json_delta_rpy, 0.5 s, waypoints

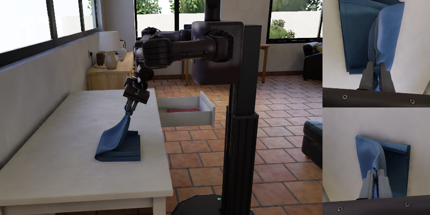R 450 -64 354, 38 14 -91, -92 0 -39, 7. L 445 69 353, 39 -14 -91, 92 -1 39, 10. Base. Camera 373 1298 771, -6 -95 -31, -100 7 -2

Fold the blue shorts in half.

{"right": {"position": {"x": -29.3, "y": -0.1, "z": -30.2}, "rotation": {"roll": 0.2, "pitch": -6.3, "yaw": 0.0}, "grip": 0.07}, "left": {"position": {"x": -28.8, "y": -0.8, "z": -30.5}, "rotation": {"roll": -0.2, "pitch": -6.1, "yaw": 0.5}, "grip": 0.05}}
